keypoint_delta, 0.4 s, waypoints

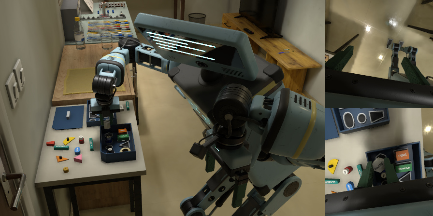R -233 775 1174, -6 97 25, 98 1 19, 25. L 140 545 569, 0 100 0, -37 0 93, 110. Base. Camera 1641, 0 52 86, 100 0 0

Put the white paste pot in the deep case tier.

R502504500525501505479500494 L500500500
